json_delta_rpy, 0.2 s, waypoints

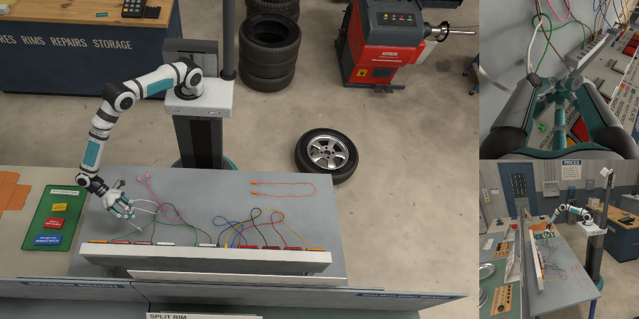R 619 -226 999, 38 70 -61, 75 15 64, 6, tips 0 -16 146, 6 -6 142, 6 5 141, -4 8 143, -14 4 144. Base. Camera 1194 247 2393, -55 1 -84, -4 100 4

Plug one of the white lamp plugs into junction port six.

{"arm": {"position": {"x": -9.7, "y": -7.1, "z": 51.5}, "rotation": {"roll": 2.7, "pitch": -1.4, "yaw": -4.0}, "grip": 0.06, "thumb": {"thumb_x": 0.0, "thumb_y": 24.0, "thumb_z": -16.0}, "index": {"index_x": -21.0, "index_y": 11.0, "index_z": -19.0}, "middle": {"middle_x": -15.0, "middle_y": -17.0, "middle_z": -18.0}, "ring": {"ring_x": 14.0, "ring_y": -22.0, "ring_z": -21.0}, "little": {"little_x": 31.0, "little_y": -1.0, "little_z": -22.0}}, "base": {"forward": -0.1, "left": -0.1, "turn_left": 0.0}}
